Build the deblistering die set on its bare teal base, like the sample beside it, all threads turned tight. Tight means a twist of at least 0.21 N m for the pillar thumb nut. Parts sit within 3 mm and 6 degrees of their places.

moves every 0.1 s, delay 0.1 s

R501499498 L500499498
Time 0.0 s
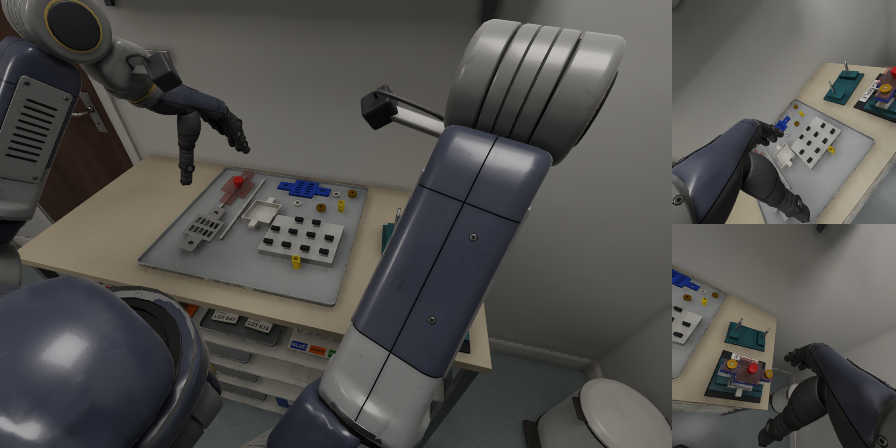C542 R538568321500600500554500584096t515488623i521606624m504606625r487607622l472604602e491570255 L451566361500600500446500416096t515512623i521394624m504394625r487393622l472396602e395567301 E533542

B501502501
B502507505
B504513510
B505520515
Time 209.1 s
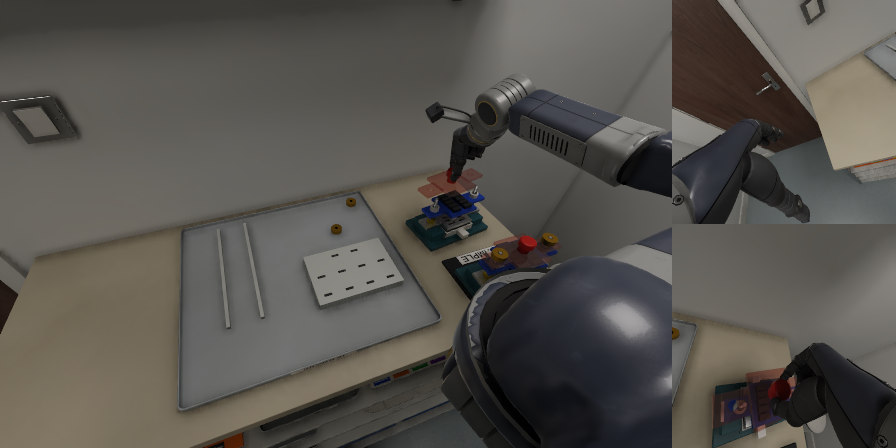C544 R574605402500600499525501597014t515526624i515566625m506545563r490542556l478542551e600546305 L359564236500600500556500417096t515512623i521394624m504394625r487393622l472396602e392566161 E466544

R511514501501504499500e501507501
R503509500e500503501
Re499500502
hold
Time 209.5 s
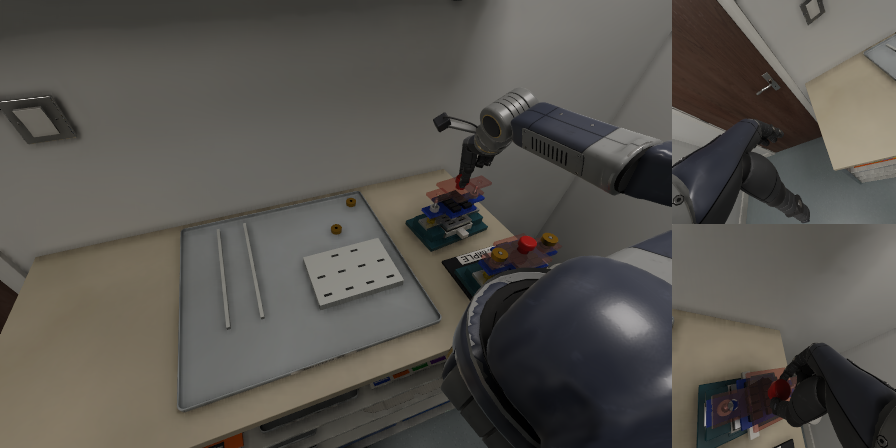C544 R576609402500600500527500596014t515526624i515566625m506545563r490542556l478542551e601548305 L359564236500600500556500417096t515512623i521394624m504394625r487393622l472396602e392566161 E466544

R500498498500500500500
R500499498
R499501499501500501500
R499503499502500501500
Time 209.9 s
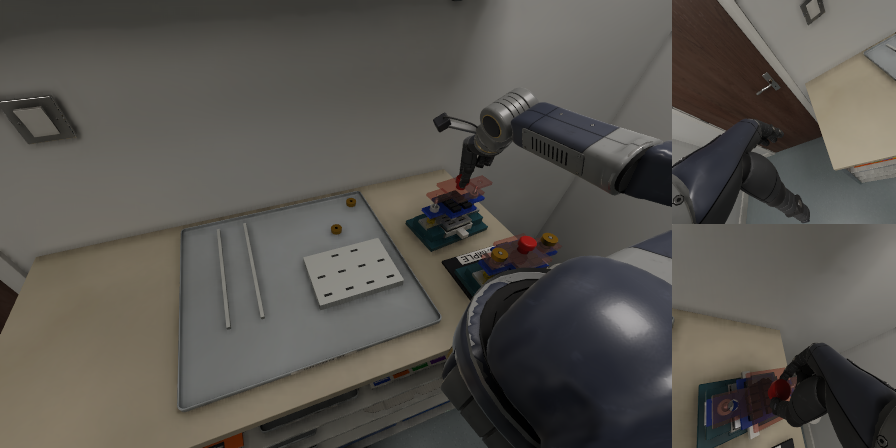C544 R575609402500600500527500596014t515526624i515566625m506545563r490542556l478542551e601548304 L359564236500600500556500417096t515512623i521394624m504394625r487393622l472396602e392566161 E466544

R500506499502500501500
R500508499
R500510499
R500510499
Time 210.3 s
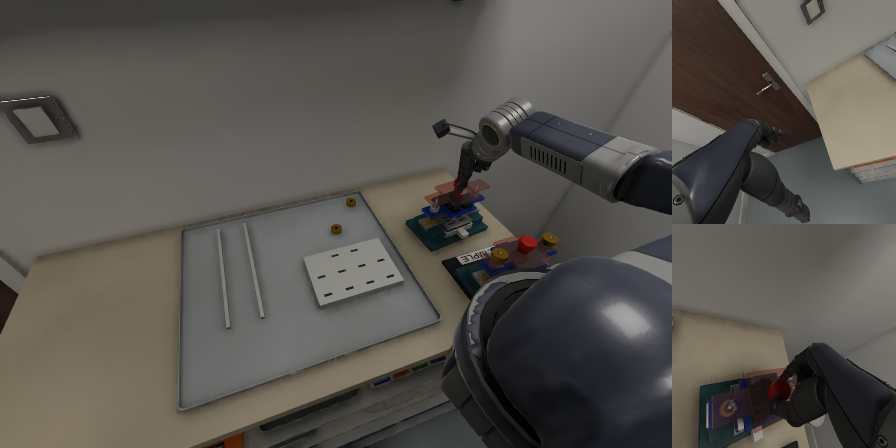C544 R575613402499600502527498596014t515526624i515566625m506545563r490542556l478542551e601551304 L359564236500600500556500417096t515512623i521394624m504394625r487393622l472396602e392566161 E466544

R500510499
R500509499
R500505499
hold
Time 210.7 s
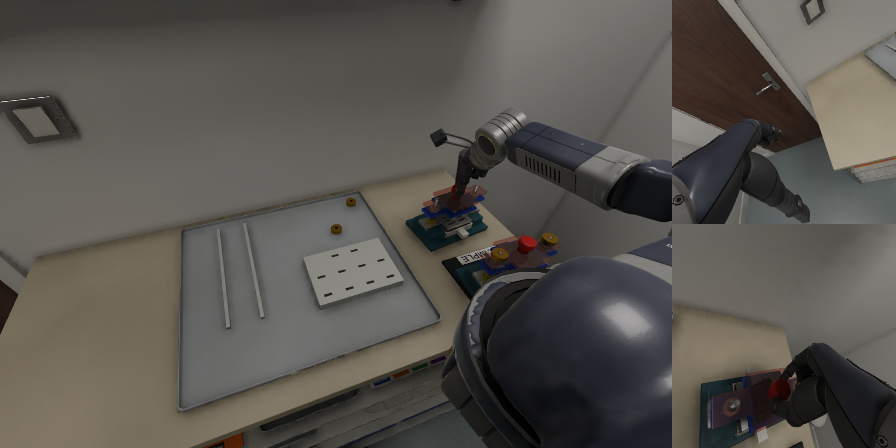C544 R575616402499600502527498596014t515526624i515566625m506545563r490542556l478542551e601553305 L359564236500600500556500417096t515512623i521394624m504394625r487393622l472396602e392566161 E466544

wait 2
Rt502515496i502486496r500501499
Rt501505500i501500501m500497510r500501500
Rt500485503i502518503m499506539r500500502l500500501
Rt499468501i505529502m499538559r500499504l501498503
Rt500464498i505530499m499556551r500499505l500499504
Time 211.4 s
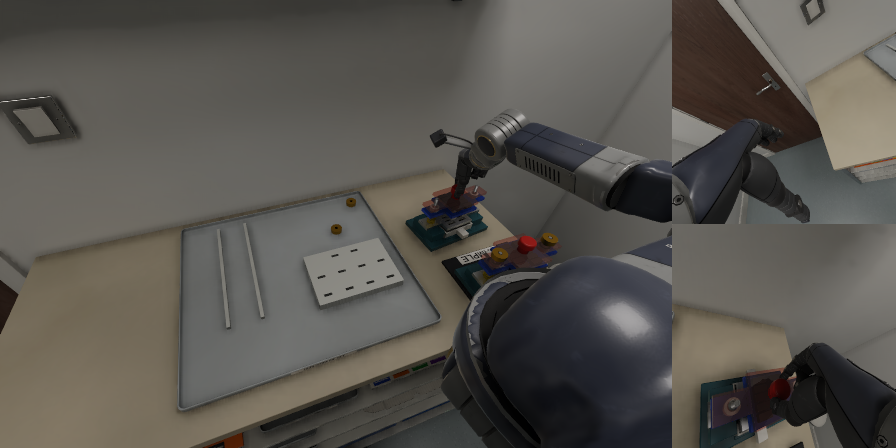C544 R575616402499600502527498596023t515521626i516575628m505542587r490542557l478541552e601553305 L359564236500600500556500417096t515512623i521394624m504394625r487393622l472396602e392566161 E466544

R501500499m501552525r500499504l500499504
Rt500488497i504513497m501538509r501497504l500499503
Rm501518499r500498504l501500502
Rr500499503l501500502
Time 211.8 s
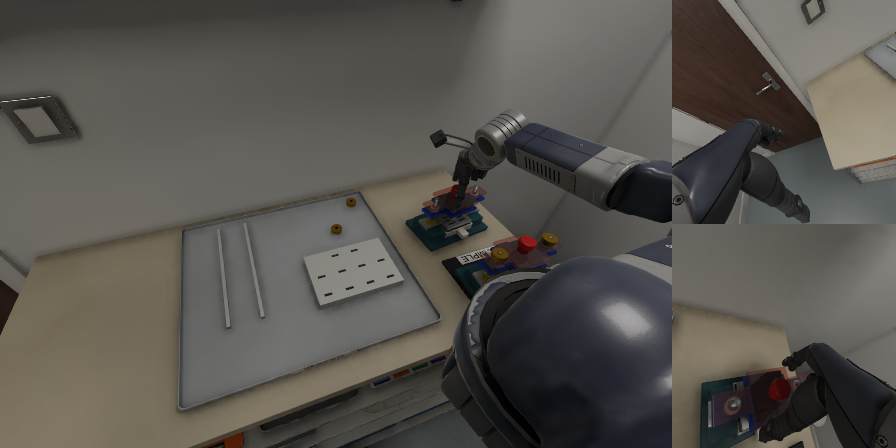C544 R575617402499600502527498596096t515489623i522599626m506600626r490540563l478540557e601553305 L359564236500600500556500417096t515512623i521394624m504394625r487393622l472396602e392566161 E466544

Rm500504500
Rr500501501l500500502
Rr500501501
R500495499t500508501i500492500m500491500l500499501
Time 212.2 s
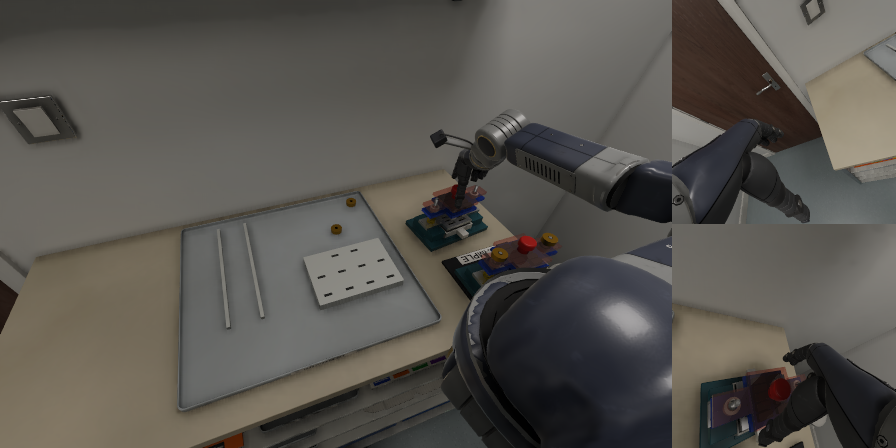C544 R575616402499600502527498596096t515488623i523604625m506607625r490540565l478540559e602553305 L359564236500600500556500417096t515512623i521394624m504394625r487393622l472396602e392566161 E466544

R500488499t500511502i500488501m500488500
R494485501500498500500t500512501m500489500e497491503
R484487504500496500500t500512500i501490500m500488500e494491508
R471492509500495500500t500510500i500490500m500488500e490496516
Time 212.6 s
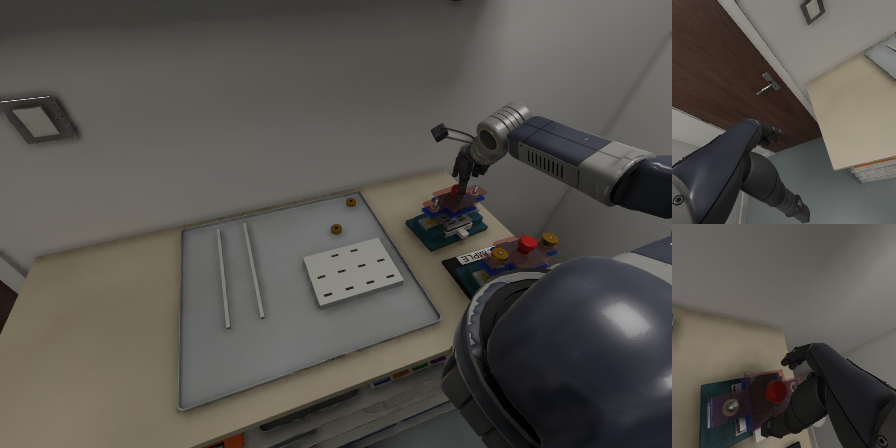C544 R573612403499600502525498597079t515500625i523592626m506595626r490540566l478539559e600550306 L359564236500600500556500417096t515512623i521394624m504394625r487393622l472396602e392566161 E466544

R460498514500493500500t500510500i500490500m500488500e485500524
R453503516500491500500t500511500i500490500m500488500e482503527
R450506516500491500500t500510500i500489500m500488500e479507529
R450509517500491500500t500509500i500495500m500495500e476509530
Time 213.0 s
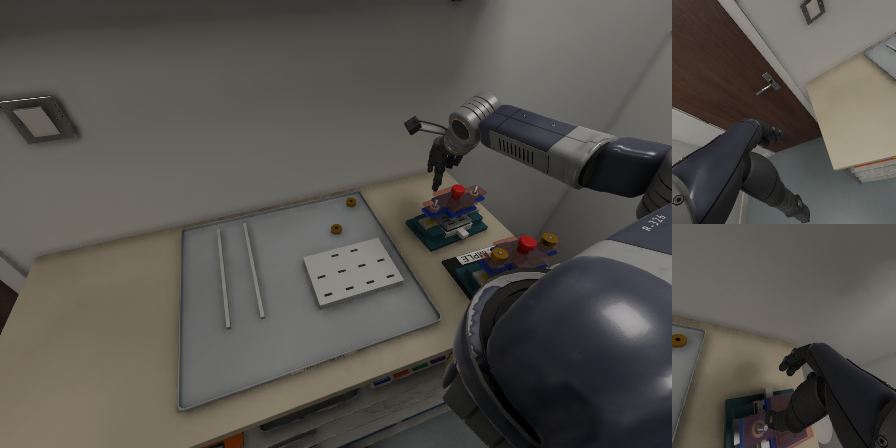C544 R553612410499600501512499599049t515514625i524578626m506578626r490540566l478539559e593551317 L359564236500600500556500417096t515512623i521394624m504394625r487393622l472396602e392566161 E466544

R450511516500491500500t500503500i500495500m500496500e473509530
R451514516500491500500t500503500e471509528
R451516516500491500500t500500499i500497499
R452520516500491500500t501507499i500496499m500495499r500500499l501500499
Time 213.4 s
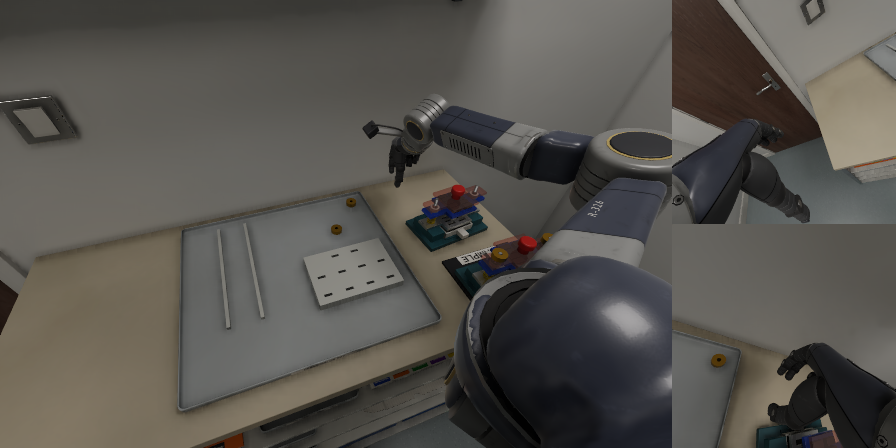C544 R533618417499600501500499600041t515518625i524574626m506574626r490540566l478539559e580556330 L359564235500600500556500417096t515512623i521394624m504394625r487393622l472396602e392566161 E466544

R454524515500491500500t500502500i500500499m500499500r500500501l501500500
R461528513500492500500t500501500i500501500
R470532510501493500500m500502500r500500501l500500501e472520514
R482531506501495500500e480517508
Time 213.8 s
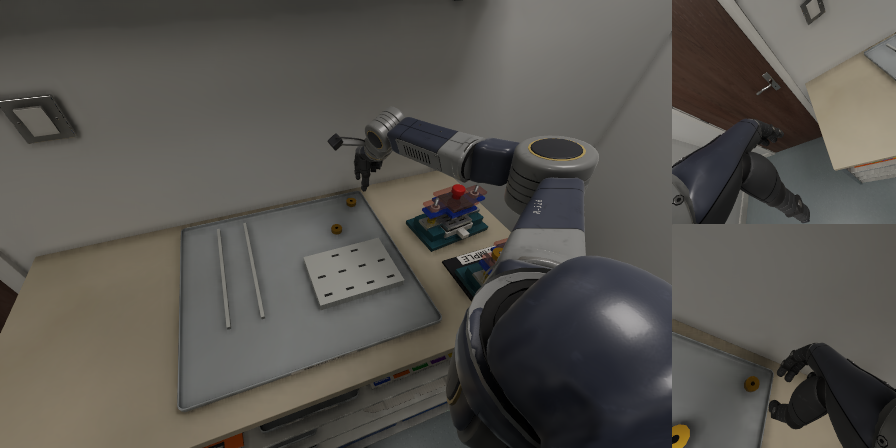C544 R515629423499600499487500599037t515521624i524573625m506573625r490540566l479539559e567565337 L359564235500600500556500417096t515512623i521394624m504394625r487393622l472396602e393566161 E466544

R493524502
R499515499
R501507498
hold
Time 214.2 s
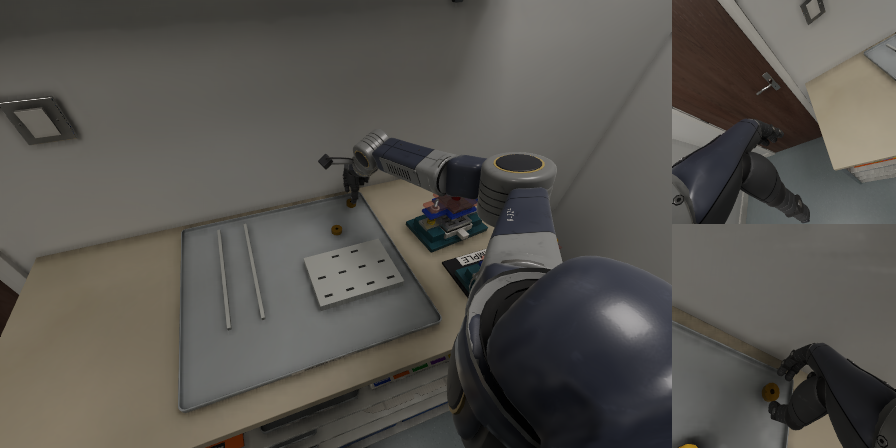C544 R511639424500600500484500599038t515520624i524573625m506574625r490540566l479539560e564569338 L359565235500600500556500417096t515512623i521394624m504394625r487393622l472396602e393566160 E466544

hold
R500506500
R500514500500500499500
R500516500
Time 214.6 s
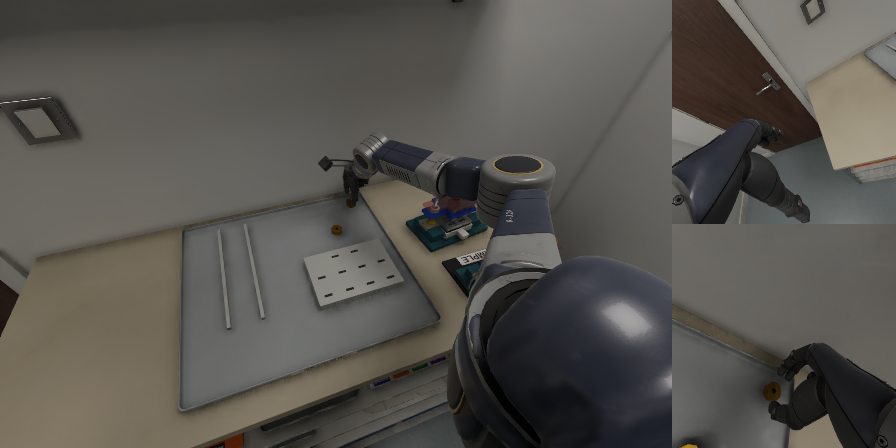C544 R511641425500600500484500599038t515520624i524573625m506574625r490540566l479539560e563571339 L359565235500600500556500417096t515512623i521394624m504394625r487393622l472396602e393566161 E466544

R501512500t500504500i500497500m500496500
R501506499t500512500i500489500m500488500
Ri500489500
Rt500502500i500499500m500499500
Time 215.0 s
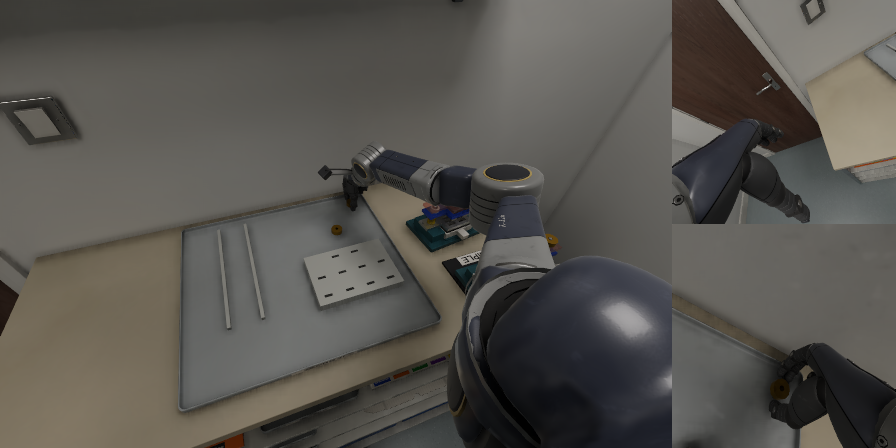C544 R511646424500600500484500599026t515526624i524567625m506567625r490540566l479539560e562573338 L359565235500600500556500417096t515512623i521394624m504394625r487393622l472396602e393566160 E466544

Rt500504498i500501499m500500498r500500498l500500498
Rt501509497i499500499m500498498r500500497l501500497
R501499500500499500500i499497499
R501495500t500508498i499495499m500494498r500500497l501501497
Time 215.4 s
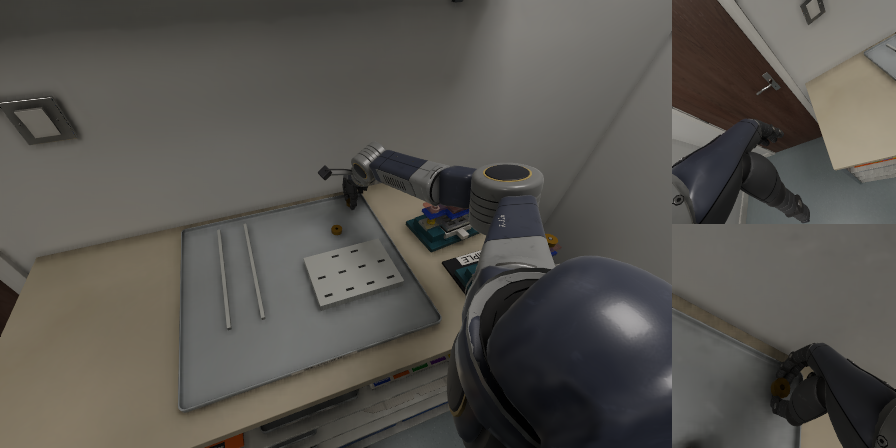C544 R511646425501600500483500599023t516529623i523567625m506567625r490540564l479539557e562573338 L359565235500600500556500417096t515512623i521394624m504394625r487393622l472396602e393566161 E466544

R500491499r500500497
R500488499l501500498
R501489499r500500497l500500498
R501493499t501508498l500500498e500494501
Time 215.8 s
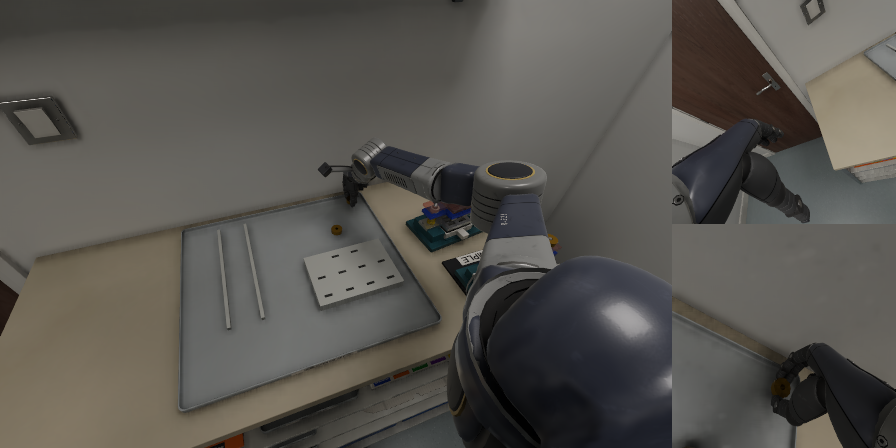C544 R511642425501600500483500599023t515529623i523566625m506567625r490540561l479540555e563572338 L359565235500600500556500417096t515512623i521394624m504394625r487393622l472396602e393566161 E466544

Rr500500497l500500498
Rr500501497l500501498
hold
R501498498
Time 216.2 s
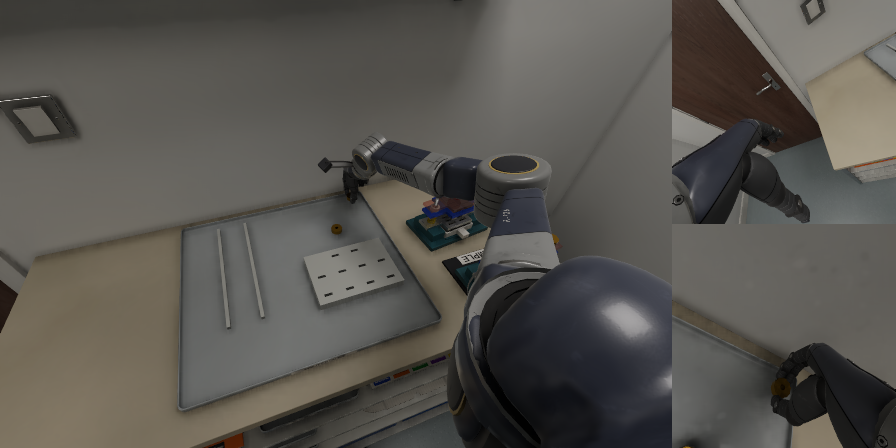C544 R511641425501600500483500599023t515529624i523566625m506567625r490540558l479540552e563570339 L359564235500600500556500417096t515512623i521394624m504394625r487393622l472396602e393566161 E466544

R503491498
R506481498500498500500t500508498r499501499l500501499
R514472497500496500500
R525467495500495500500
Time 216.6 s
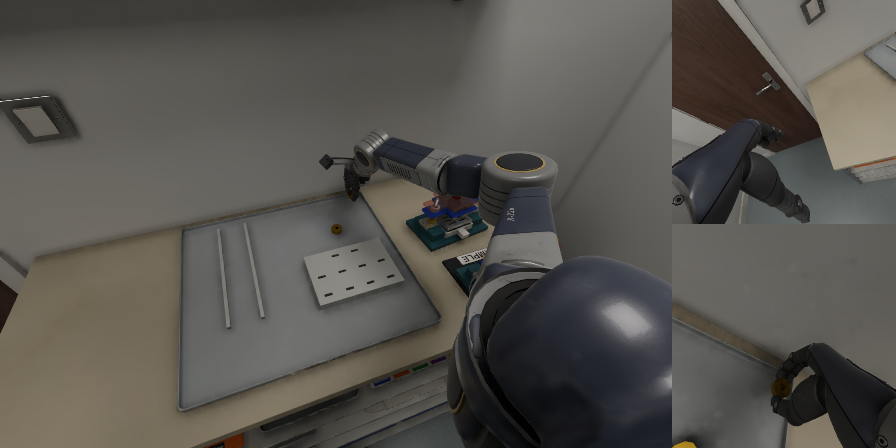C544 R514634424501600500480500598023t515529624i523566625m506567625r490541557l478542551e567567337 L359564235500600500556500417096t515512623i521394624m504394625r487393622l472396602e393566161 E466544

R535467492500493501500i500496499r500502499e530486485
R541468490500492501500
R545471490500492500500
R546474490500491500500
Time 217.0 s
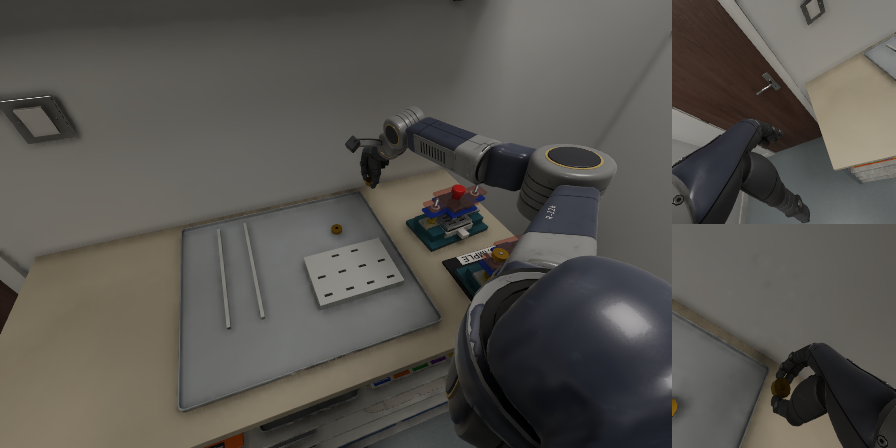C544 R531620421500600500470500595023t515529624i524566625m506567625r490543556l478542551e581562329 L359564235500600500556500417096t515512623i521394624m504394625r487393622l472396602e392566161 E466544

R547476491500491500500
R548479490500491500500e521499481 Le499501501
R549481489500491500500e519499481
R550482489500491500500e515501485
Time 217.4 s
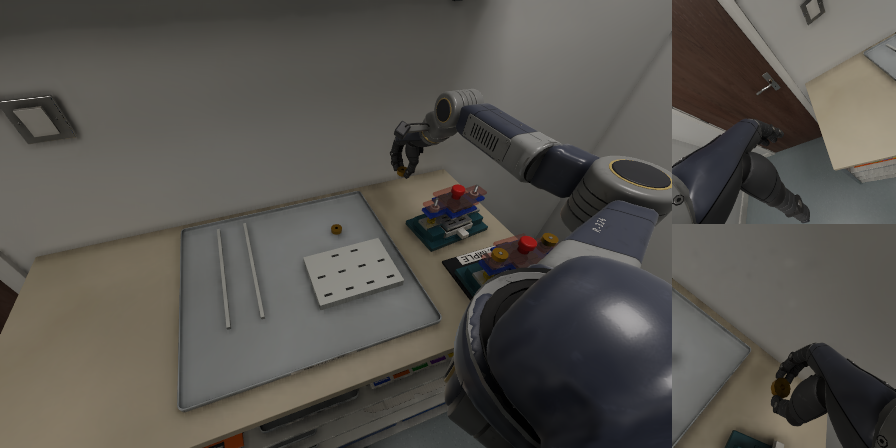C544 R549612417500600501459500591023t515529624i524566625m506567625r490543556l478542551e591562320 L359564235500600500556500417096t515512623i521394624m504394625r487393622l472396602e392566161 E466544

R551486489499491500500e511504487
R552489489499491500500e508504490
R552492489500491500500e506503493
R551496489500491499500e503501496
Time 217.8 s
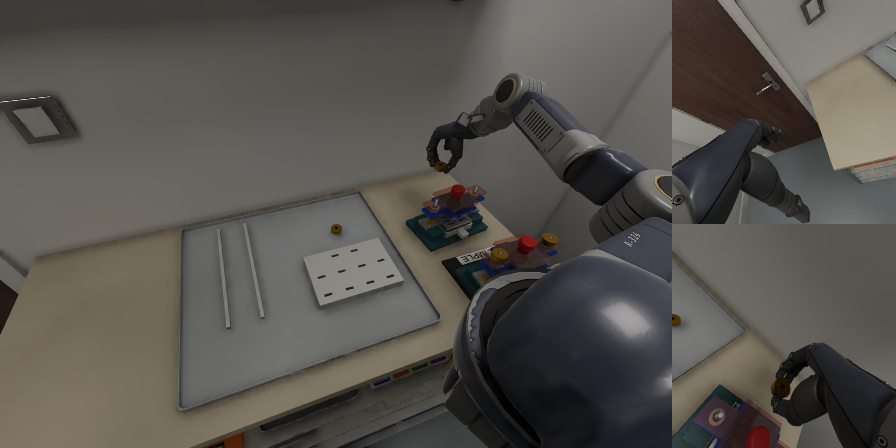C544 R571606413499600500447500585023t515529624i524566625m506567625r490543556l478542551e595563315 L359564235500600500556500417096t515512623i521394624m504394625r487393622l472396602e392566161 E466544

R545505490500491499500e500502498
R536513491500493500500
R522517495500495500500
R509515498
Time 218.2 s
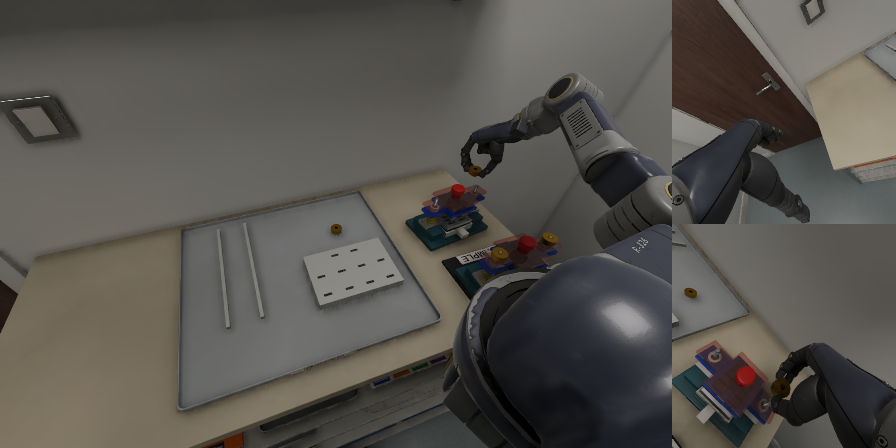C544 R589609409500600500438500578023t515529624i524566625m506567625r490543556l478542551e594565316 L359564236500600500556500417096t515512623i521394624m504394625r487393622l472396602e392566161 E466544

R502510498
hold
hold
hold
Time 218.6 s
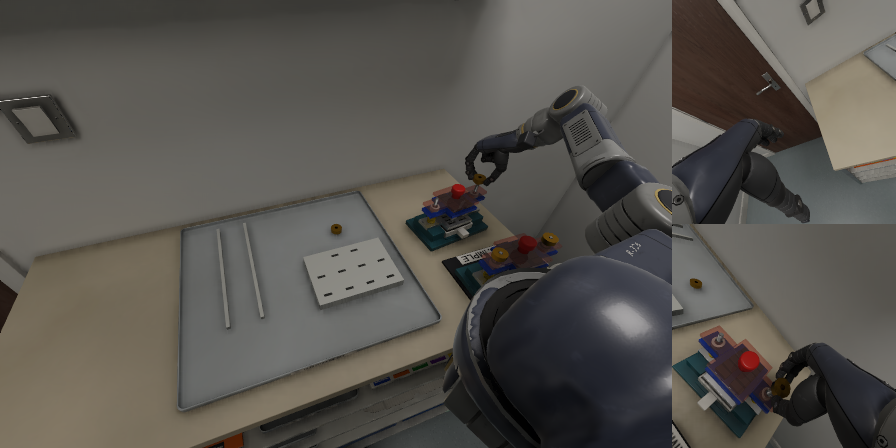C544 R590613409500600500436500577023t515529624i524566625m506567625r490543556l478542551e594567316 L359564236500600500556500417096t515512623i521394624m504394625r487393622l472396602e392566161 E466544

R501500499499500501500
R501502499498500502500
R500504498499500503500
R500506498
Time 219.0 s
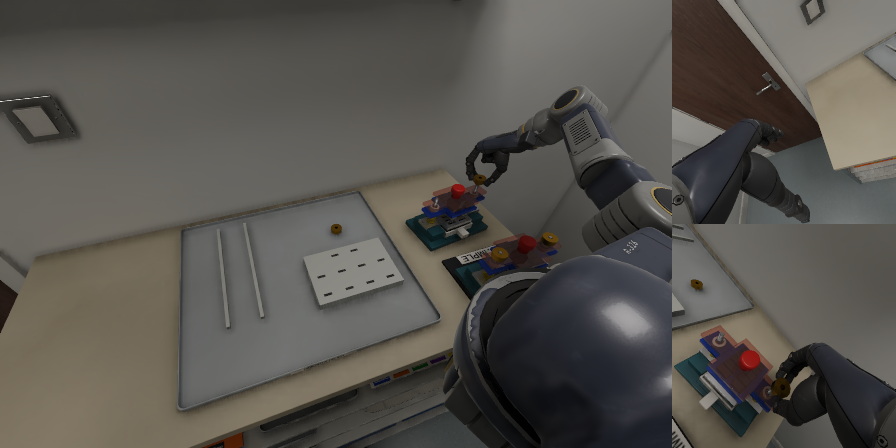C544 R590614409498600498437500577023t515529624i524566625m506567625r490543556l478542551e593568317 L359564236500600500556500417096t515512623i521394624m504394625r487393622l472396602e392566161 E466544

R500508498499500501500
R500508499
R500505499
hold
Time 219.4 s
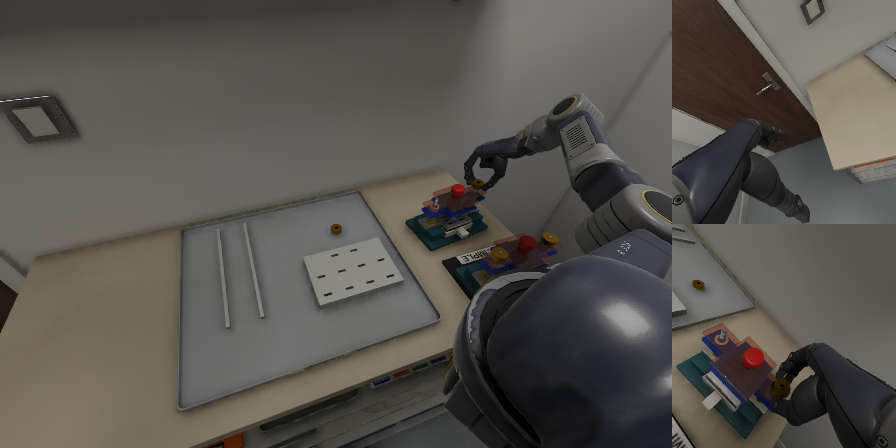C544 R590618408496600497436500577022t515529624i524566625m506567625r490543556l478542551e593569317 L359564235500600500556500417096t515512623i521394624m504394625r487393622l472396602e392566161 E466544

hold
R500499499502500498500t501511498i499494499m499494499
R499499499503503496500t502520494i499490497m499490497r500500501l500500501
R500499499502518497500t502525492i498488497m499488496
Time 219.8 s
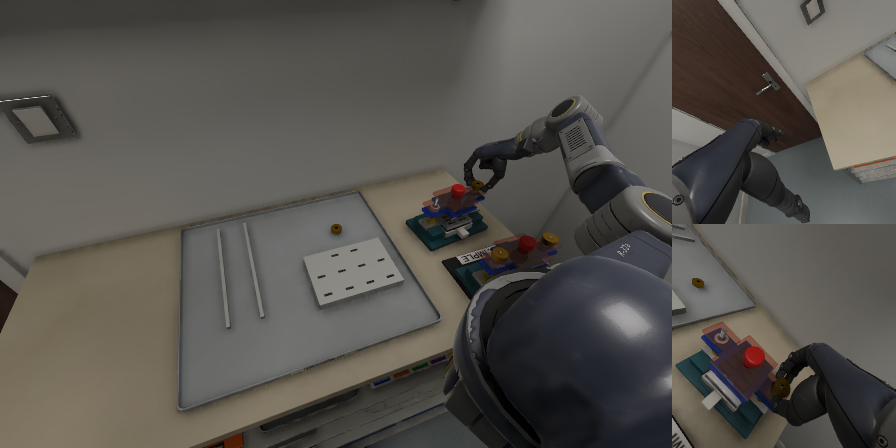C544 R590618408498600499437500578022t515528624i524565625m506566625r490543556l478542551e595570315 L359564235500600500556500417096t515512623i521394624m504394625r487393622l472396602e392566161 E466544

R500499500501533499500t502524492e520494471
R500499500501539500500t502521493i498490497m500489496r500500499l500500499
R501499500501539500500t502519494i499492498m500491497
R501499500500538500500t501515496i499493498m500493498
